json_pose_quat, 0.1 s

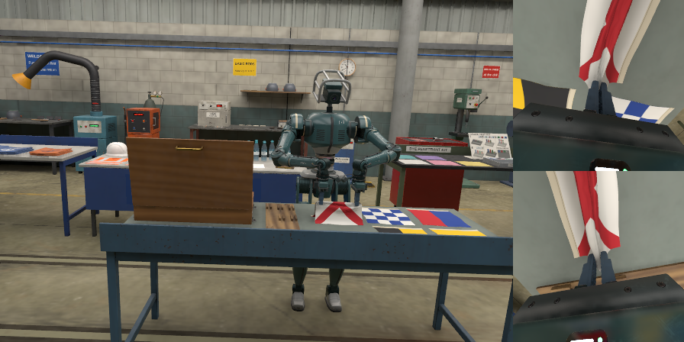R 505 -105 94, -1 0 -100, 100 -2 -1, 10. L 516 86 96, 1 0 -100, -100 2 -1, 3. Base. Camera 2491 -476 663, -98 1 -20, 0 100 3
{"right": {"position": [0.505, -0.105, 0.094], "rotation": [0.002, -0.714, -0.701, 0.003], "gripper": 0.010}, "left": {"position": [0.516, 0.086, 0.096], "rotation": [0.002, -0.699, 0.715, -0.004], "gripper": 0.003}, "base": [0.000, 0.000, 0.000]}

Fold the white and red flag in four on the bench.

{"right": {"position": [0.505, -0.105, 0.125], "rotation": [0.003, -0.711, -0.703, 0.007], "gripper": 0.006}, "left": {"position": [0.514, 0.086, 0.128], "rotation": [0.002, -0.700, 0.715, -0.002], "gripper": 0.004}}
